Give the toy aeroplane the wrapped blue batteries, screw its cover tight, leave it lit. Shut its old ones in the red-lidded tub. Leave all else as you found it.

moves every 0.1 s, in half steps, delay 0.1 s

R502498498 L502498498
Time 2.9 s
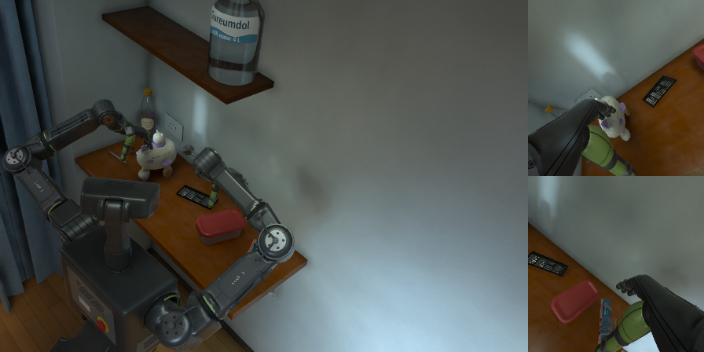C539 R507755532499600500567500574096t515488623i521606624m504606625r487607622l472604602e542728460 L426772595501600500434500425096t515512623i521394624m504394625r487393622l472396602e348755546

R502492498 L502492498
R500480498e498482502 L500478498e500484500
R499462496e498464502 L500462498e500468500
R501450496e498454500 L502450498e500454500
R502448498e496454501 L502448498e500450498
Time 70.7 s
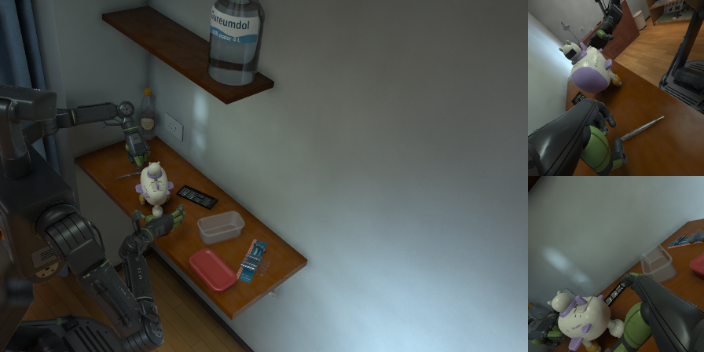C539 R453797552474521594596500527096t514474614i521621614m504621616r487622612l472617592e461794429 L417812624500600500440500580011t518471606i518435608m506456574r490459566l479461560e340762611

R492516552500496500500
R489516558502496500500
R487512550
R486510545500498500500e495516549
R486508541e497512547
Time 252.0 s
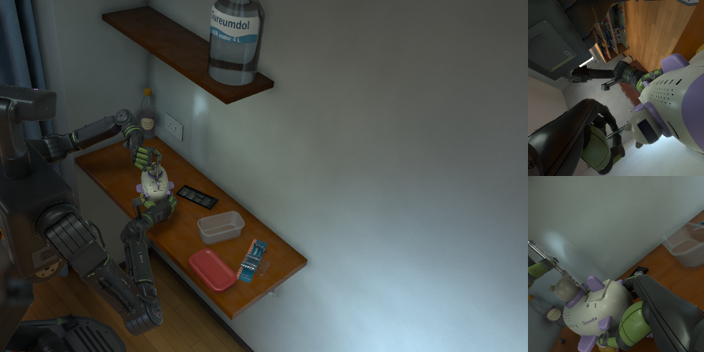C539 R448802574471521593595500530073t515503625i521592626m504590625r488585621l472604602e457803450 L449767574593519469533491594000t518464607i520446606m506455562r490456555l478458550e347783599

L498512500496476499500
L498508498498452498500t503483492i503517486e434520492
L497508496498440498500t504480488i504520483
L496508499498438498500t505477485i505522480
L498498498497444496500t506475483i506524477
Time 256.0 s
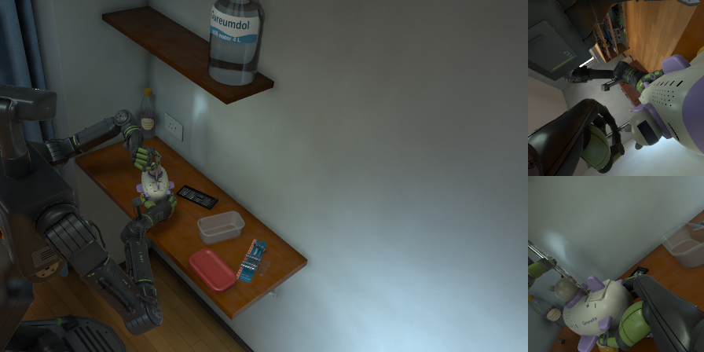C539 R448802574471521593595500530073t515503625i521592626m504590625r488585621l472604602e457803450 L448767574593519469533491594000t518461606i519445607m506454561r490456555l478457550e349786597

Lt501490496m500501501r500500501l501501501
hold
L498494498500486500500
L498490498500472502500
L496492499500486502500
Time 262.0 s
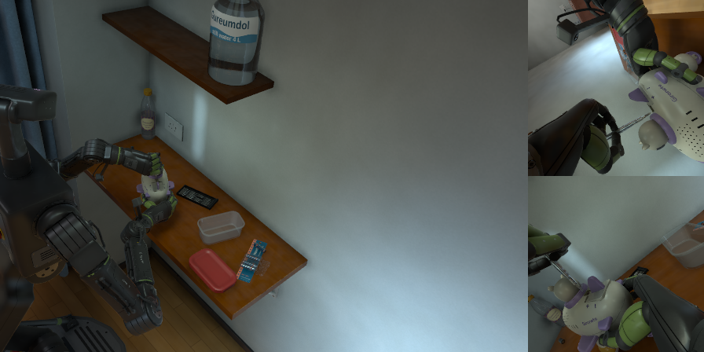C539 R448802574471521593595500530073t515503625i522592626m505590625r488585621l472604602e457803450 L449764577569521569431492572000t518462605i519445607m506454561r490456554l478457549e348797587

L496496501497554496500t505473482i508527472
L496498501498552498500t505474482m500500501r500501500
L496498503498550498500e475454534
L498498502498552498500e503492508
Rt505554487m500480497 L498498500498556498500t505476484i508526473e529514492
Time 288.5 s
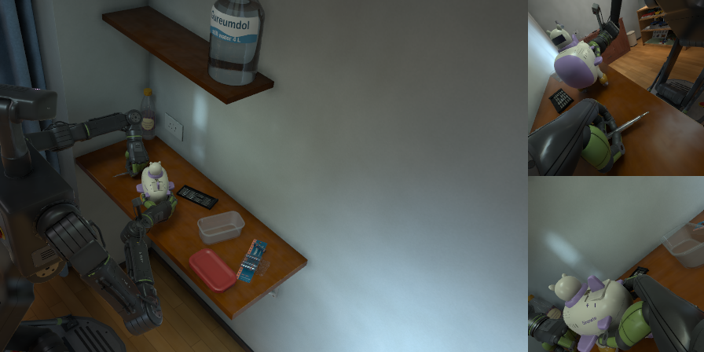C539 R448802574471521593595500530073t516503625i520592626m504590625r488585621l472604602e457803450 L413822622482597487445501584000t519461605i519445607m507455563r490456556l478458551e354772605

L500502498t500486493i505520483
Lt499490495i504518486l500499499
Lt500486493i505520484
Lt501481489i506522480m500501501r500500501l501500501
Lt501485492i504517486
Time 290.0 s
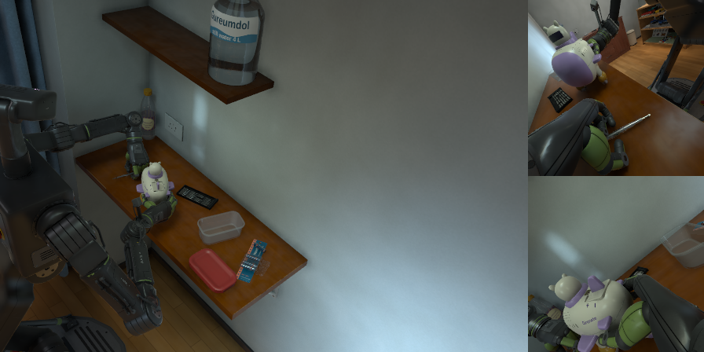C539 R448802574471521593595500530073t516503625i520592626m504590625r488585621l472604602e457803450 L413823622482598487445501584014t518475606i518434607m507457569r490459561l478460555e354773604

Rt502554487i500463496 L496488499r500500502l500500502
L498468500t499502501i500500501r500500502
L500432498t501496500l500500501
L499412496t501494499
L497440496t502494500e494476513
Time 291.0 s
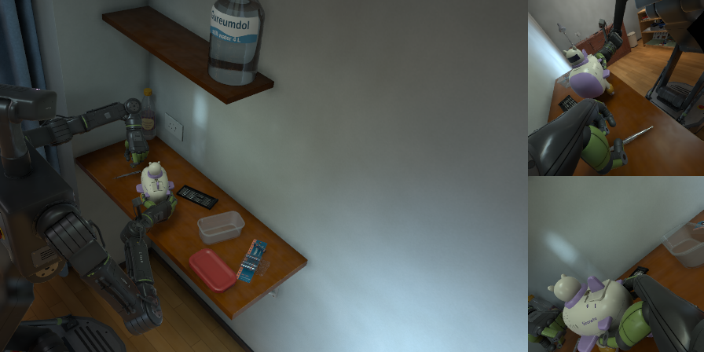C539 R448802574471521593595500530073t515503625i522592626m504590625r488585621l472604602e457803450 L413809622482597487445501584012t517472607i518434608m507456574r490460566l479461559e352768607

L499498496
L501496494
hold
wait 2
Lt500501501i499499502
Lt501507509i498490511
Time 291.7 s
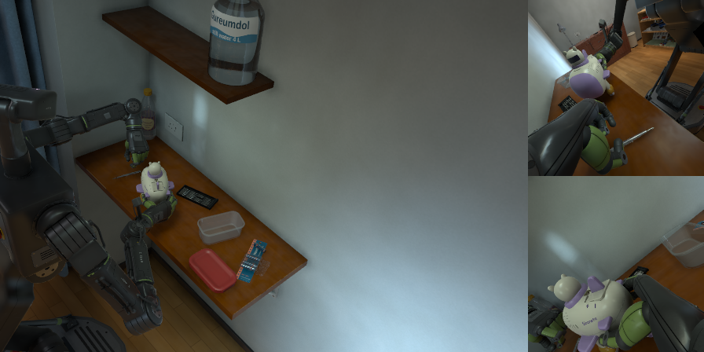C539 R448802574471521593595500530073t515503625i522592626m504590625r488585621l472604602e457803450 L413808622482597487445501584012t517472607i518434608m507456574r490460566l479461559e352768607

L500498498t500522517i497475517
Lt499534516i499466513
Lt500533507i500473504
Lt498520500i501485498
Lt498509498
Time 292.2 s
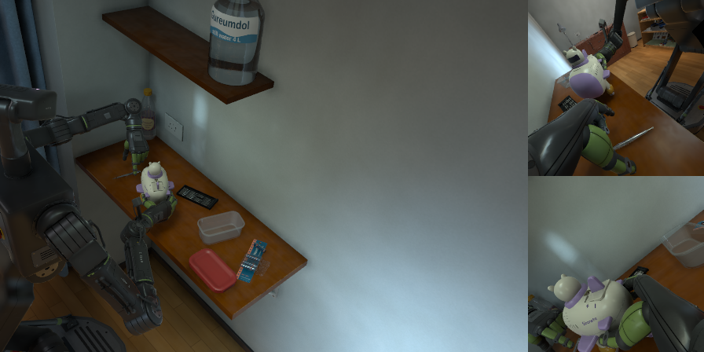C539 R448802574471521593595500530073t515503625i522592626m504590625r488585621l472604602e457803450 L413808622482597487445501584065t518507624i515397625m507456574r490460566l479461559e352768607

hold
Rt504554487 Li500496499
hold
hold
L497494492t500498501i500501500
L485480468502492500500t500483501i500511501e453502507
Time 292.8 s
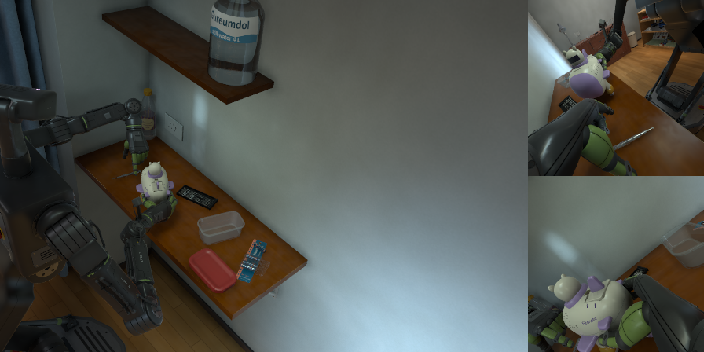C539 R448802574471521593595500530073t516503625i522592626m504590625r488585621l472604602e457803450 L413808622482597487445501584072t516512623i515395624m507456574r490460566l479461559e352768607

L471466442504486499500t500484501i500517501e414506509
L462456421506482499500t500487501i500515501
L459446405506476497500t500495500i500514500
L464438394506472497500t500494499i500513500
L471434389506466497500t500500498i500512500
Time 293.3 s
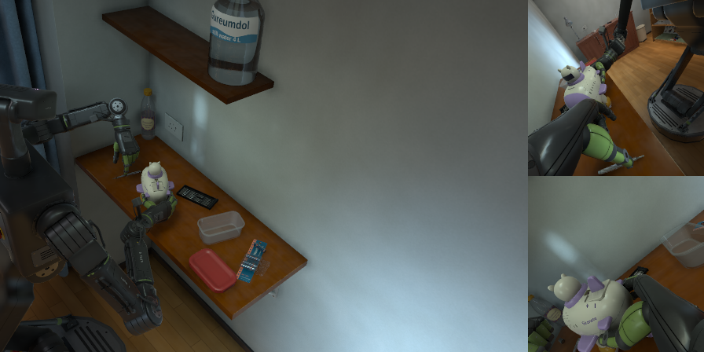C539 R448802574471521593595500530073t516503625i522592626m505590625r488585621l472604602e457803450 L406800606485598489434499576045t515495627i515413625m507456574r490460566l479461559e331770608

L481432386508462497500t500493499i500512500
L495432385509456495500t500491499i500506500
L516432390511448494500t500490500i500504500
L539432397511442494500t500489500i500503500
L561436408511438492500t500489500
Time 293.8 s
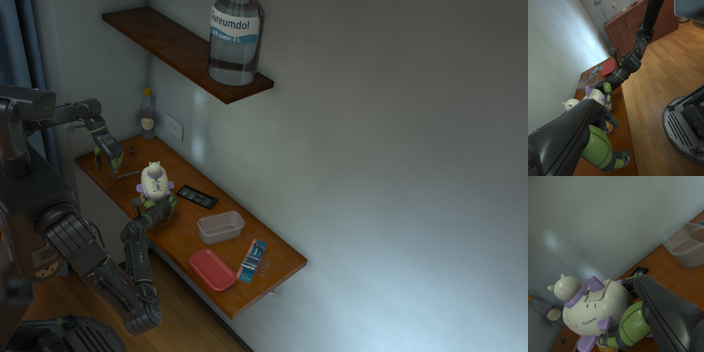C539 R447802574471521593595500530073t515503625i522592626m505590625r488585621l472604602e457803450 L403782576493600494411497546028t515486624i515428625m507456574r490460566l479461559e320765608

L584444427513436492500t500491499i501510498m500500499r500500499
L604456452513438492500t499500500i499500500m499500500
L619472482511446494500t501491498i501509498
L623488508509454495500t502472491i503525491m500500498r500500498l500500498
L620500528507460495500t500498500i500501500m500500501r500500501l500501500
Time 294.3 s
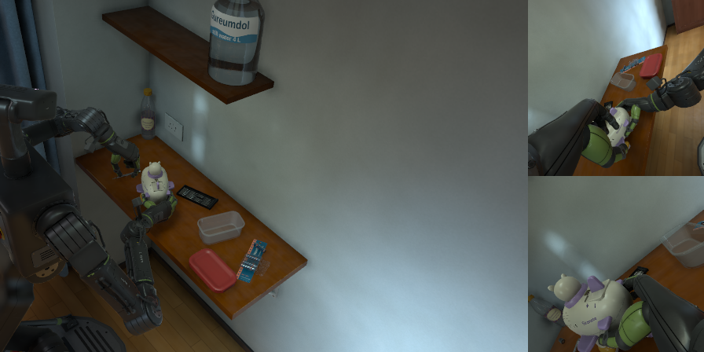C539 R448802574471521593595500530073t516503625i522592626m505590625r488585621l472604602e457803450 L427769561501600504400502493016t515476624i516434625m506456574r490460566l479461559e359758609

L602504535507468495500t499507502i499490503m500500501r500500501l500500501
L556504522
L515502508
hold
Lt500501500
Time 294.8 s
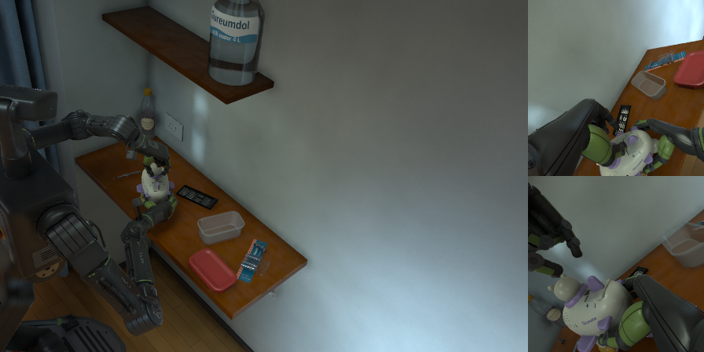C539 R448802574471521593595500530073t516503625i522592626m505590625r488585621l472604602e457803450 L449769566503600509404505471014t515474624i515433626m506456574r490460566l478461560e373756603

Li500499500
hold
L498500500
Rt505554487i498463495 L496500503
hold
hold
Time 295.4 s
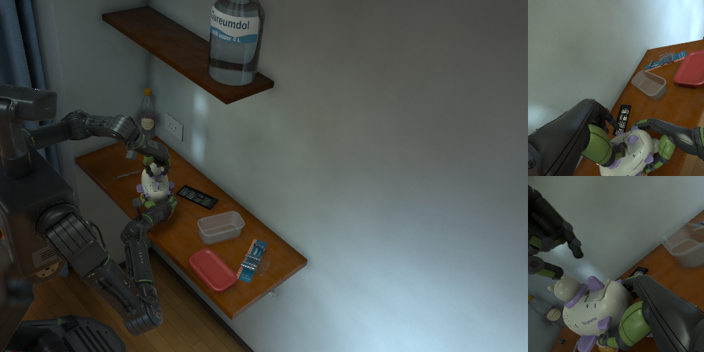C539 R448802574471521593595500530073t516503625i522592626m505590625r488585621l472604602e457803450 L448770567503600509404505471016t515475624i515432626m506456574r490460566l478461560e373756604

hold
L500514498500498502500t500499500i500501500
L502528500501498504500
L502534500501500504500
L500530500501502504500
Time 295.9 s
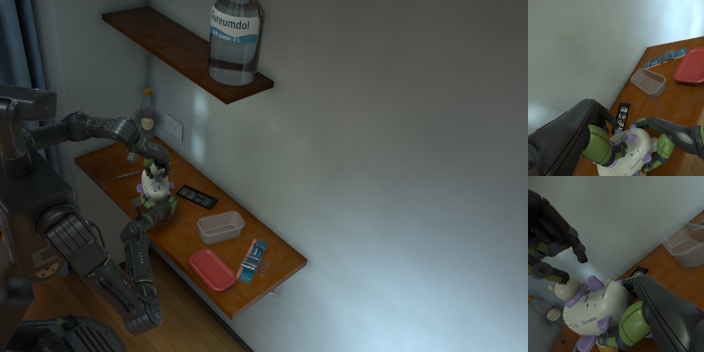C539 R448803574471521593595500530073t516503625i521592626m504590625r488585621l472604602e457803450 L449773567501600509405504470015t515474624i516432626m506456574r490460566l478461560e372758603

L498526500
L498522500
L498522498
L498520498
hold
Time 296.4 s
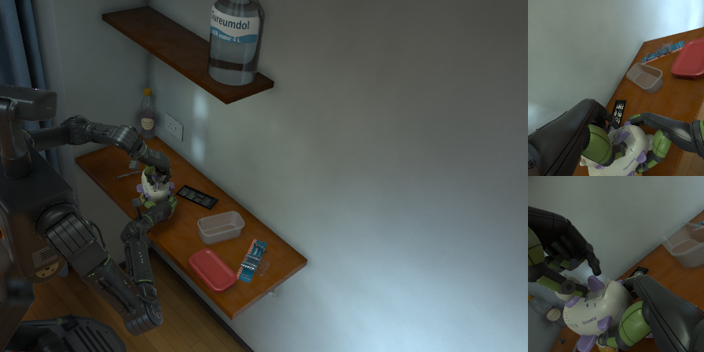C539 R448803574471521593595500530073t516503625i521592626m504590625r488585621l472604602e457803450 L449781567500600509404502471014t515474624i516433626m506456574r490460566l478461560e371762603

L498502500
hold
L498498498t500496500i500506500
hold
Lt500496500i500506500
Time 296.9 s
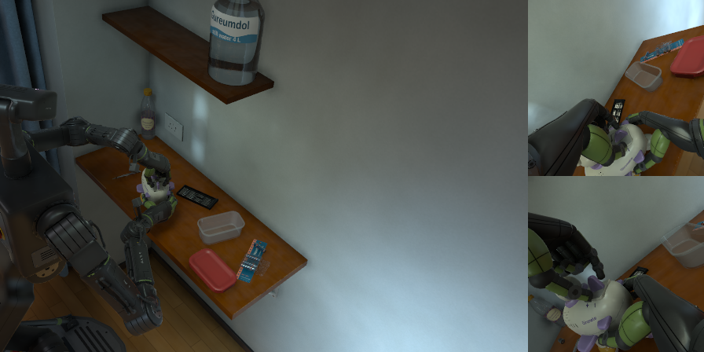C539 R448803574471521593595500530073t516503625i521592626m504590625r488585621l472604602e457803450 L449782567500600509404502471013t515473624i516433626m506456574r490460566l478461560e370762603

Lt500496500i500506500
Lt500496500i501506500
Lt500496500i501506500
Rt503554487 Lt500496500i501507500
Lt499496500i500506499
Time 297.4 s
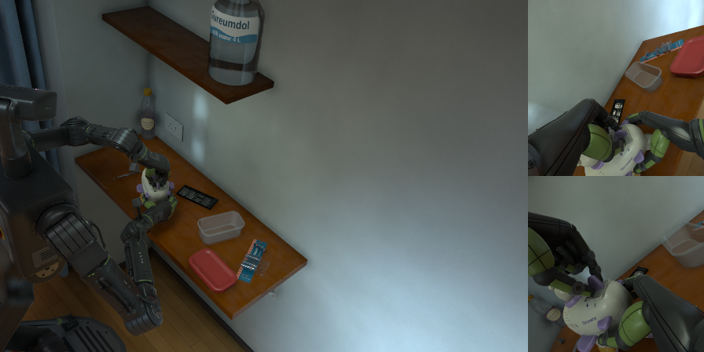C539 R448803574471521593595500530073t516503625i521592626m504590625r488585621l472604602e457803450 L449782567500600509404502471002t515467624i516443626m506456574r490460566l478461560e370762603

Lt500496500i500504499
Lt500499500i500503499
Lt502487495i503515494m500500498r500500498l501500498
Lt503476489i505527487m500500497r500500497
Lt504468484i507534481l501500497
Lm500500497r500500497l501500497
Lm500500497r500500497
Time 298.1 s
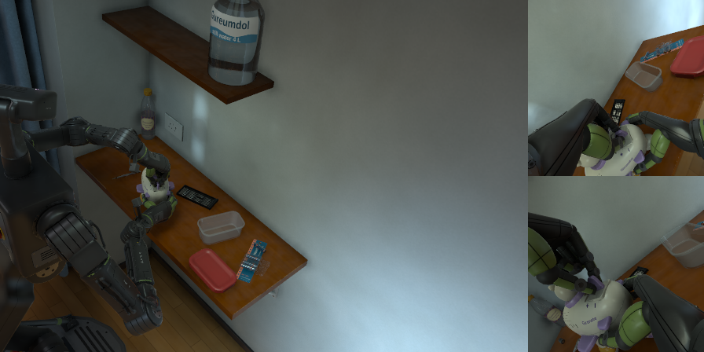C539 R448802574471521593595500530073t516503625i521592626m504590625r488585621l472604602e457803450 L449782567500600509404502471000t516463624i517448626m506456572r490460564l479461557e370762603

Lm500500497r500500497l500500498
Lm500500497r500500497l500500498
hold
Lm500500497r500500497l500499498
hold
Lm501500497r499499498l500499498
hold
Lm500499498l500499498
L498496498m500499498r500499499
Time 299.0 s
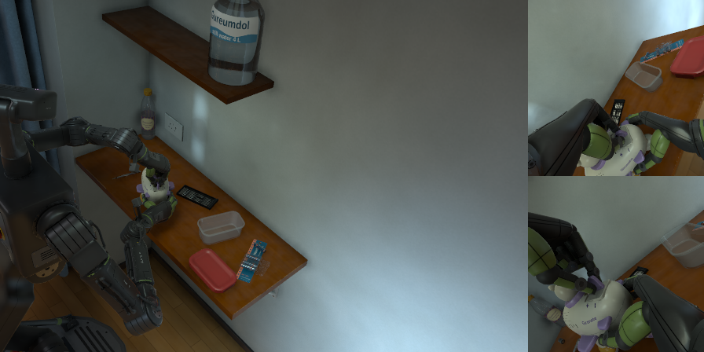C539 R448802574471521593595500530073t516503625i521592626m504590625r488585621l472604602e457803450 L449782567500600509404502471000t515463624i517448626m507456564r490459557l479459552e370763603

hold
hold
Lr500498499
L498492498
L498486498
L498480498
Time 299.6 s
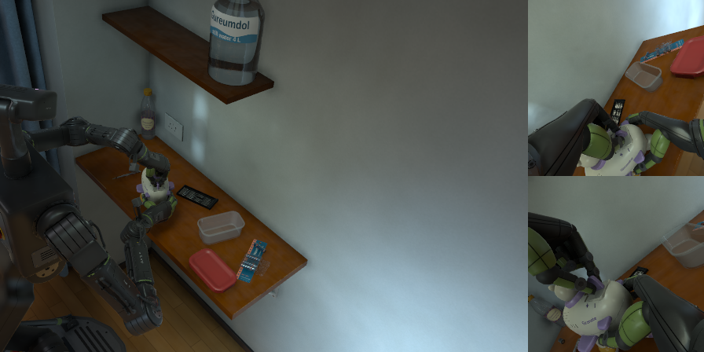C539 R448802574471521593595500530073t516503625i521592626m504590625r488585621l472604602e457803450 L449782567500600509404502471000t515463624i517448626m507455563r490457556l478459551e370762603

L500476498
L499472496
L497474496
L498480498
L498480500
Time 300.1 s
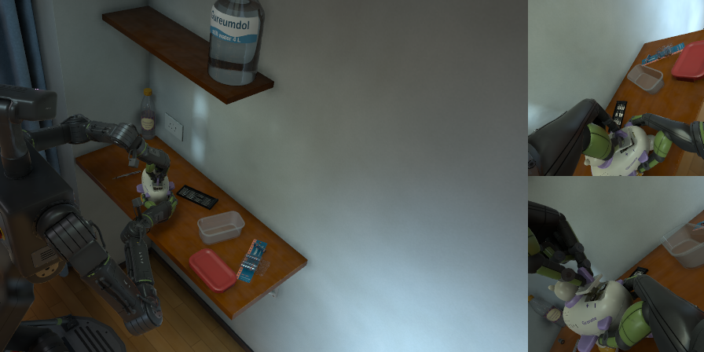C539 R448802574471521593595500530073t516503625i521592626m504590625r488585621l472604602e457803450 L449777567500600509404502471000t514462623i517448626m507455563r490457556l478459551e372760603

L498484500
hold
hold
hold
L498496498t508470485
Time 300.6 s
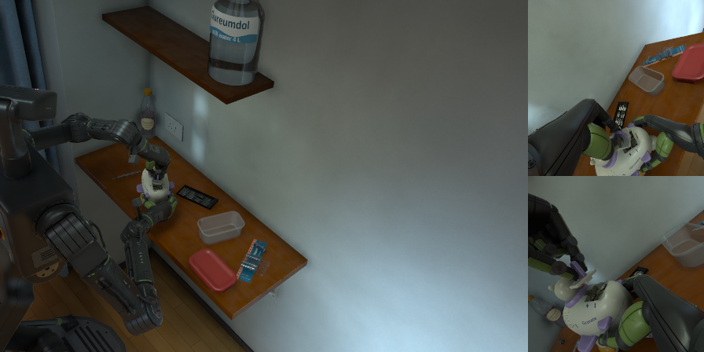C539 R448802574471521593595500530073t516503625i521592626m504590625r488585621l472604602e457803450 L449775567500600509404502471000t513462623i517448626m507455563r490457556l478459551e373758603

L498494498
hold
L498496500
hold
hold
L452486477491506493500
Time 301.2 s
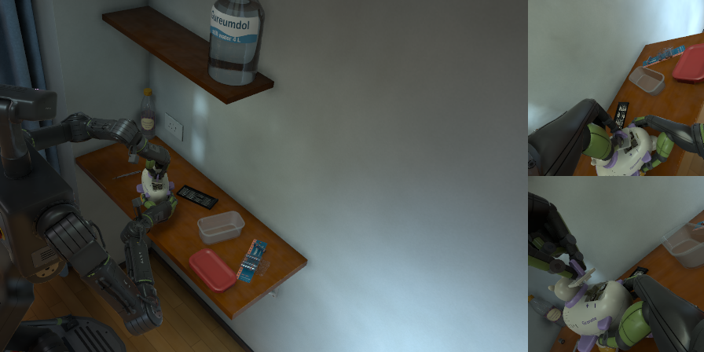C539 R448802574471521593595500530073t516503625i521592626m504590625r488585621l472604602e457803450 L449774567500600509404502471000t513462623i517448626m507455563r490457556l478459551e373758603

L406482464482512487500
L390508494481508483500
L396544536485502484500
L411568564494496489500
Rt502554487i500463496m501481497 L428576574503494495500t509470485
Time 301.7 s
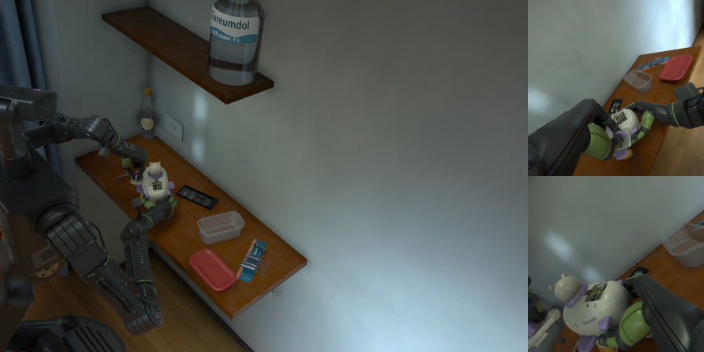C539 R448802574471521593595500530073t516503625i521592626m504590625r488585621l472604602e457803450 L429776566511599497404510476000t513462623i517448626m507455563r490457556l478459551e349767608

L443580579508492501500e361502491
L456582582510492502500e384492485
L466586584513492504500e412492483
L473586579511494504500
L485574549507496503500
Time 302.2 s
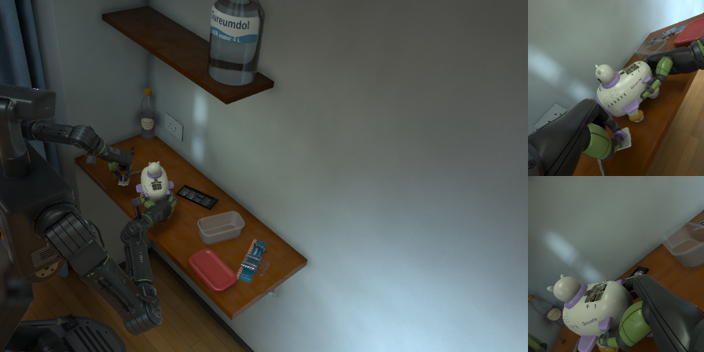C539 R447802574471521593595500530073t515503625i522592626m505590625r488585621l472604602e457803450 L414799588512599504405513470000t514462623i517448626m507455563r490457556l478459551e314769605

L494560515504498501500
L500540498
L499524496
L501510496
L502502498
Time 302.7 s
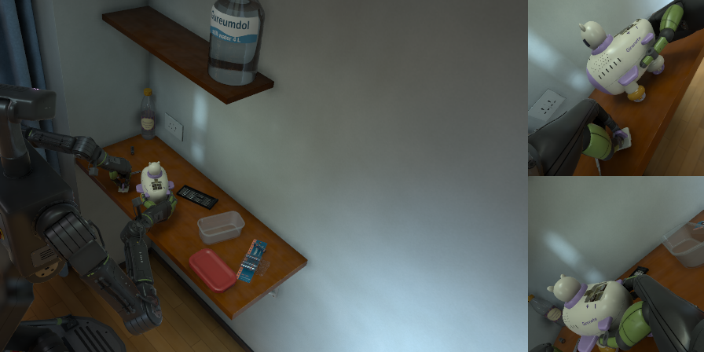C539 R448802574471521593595500530073t515503625i522592626m505590625r488585621l472604602e457803450 L412814595511599507406512469000t514462623i517448626m507455563r490457556l478459551e309771602

L500498498
Rt504554487i498463495 Lt510470485i507532482
hold
hold
L502498498
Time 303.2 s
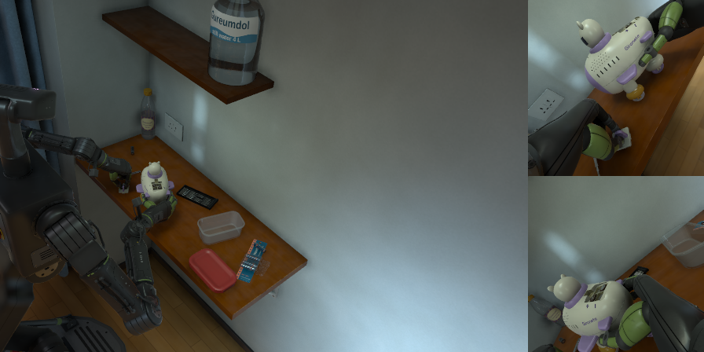C539 R448802574471521593595500530073t515503625i522592626m505590625r488585621l472604602e457803450 L412814595511599507406512469000t515462623i517448626m507455563r490457556l478459551e309771602

hold
hold
hold
Lt503484494i503517493
Lt499500500i500501500
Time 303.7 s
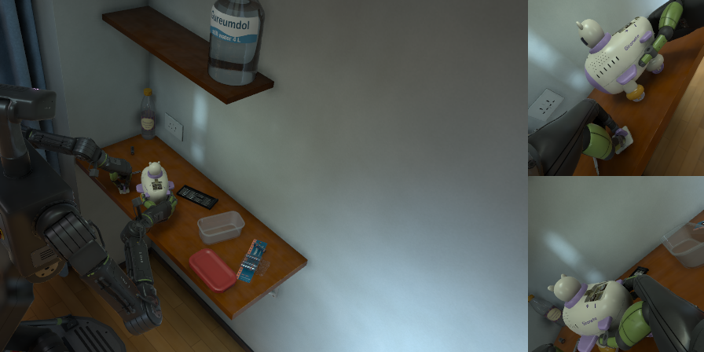C539 R448802574471521593595500530073t515503625i522592626m505590625r488585621l472604602e457803450 L413814595511599507406512469000t517462624i516448626m507455563r490457556l478459551e310772602

Lt499502500i499498500
Lt499504500i498497499
Lt500510500i498488499m500501503r500501502l500501501
Lt499515500i498482497m500501507r500503503l501503503
Rt505554487 Lt499511500i499485498m500501505r500502506l500502505
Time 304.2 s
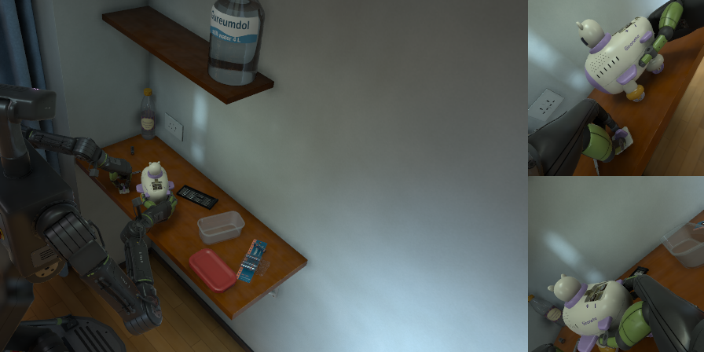C539 R448802574471521593595500530073t515503625i522592626m505590625r488585621l472604602e457803450 L413814595511599507406512469002t516467624i516444626m507455563r490457556l478459551e310772602

Lt499503500i500494500m500502505r500501504
Lm500502504l500500503
Lm499500505r500499504l500499503
hold
Lm500499502l501500502
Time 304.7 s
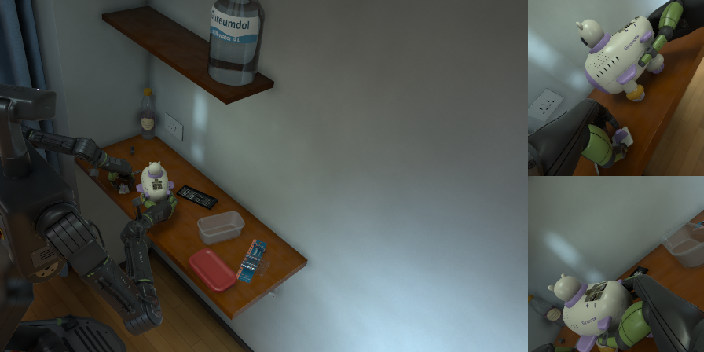C539 R448803574471521593595500530073t516503625i522592626m505590625r488585621l472604602e457803450 L413814595511599507406512469016t515476624i515430625m507458572r490459562l478461557e310772602

Lr500500502
Lm500499501r500501501l501500501
L499492496l500500501
L499482496
L500476498
L500474498
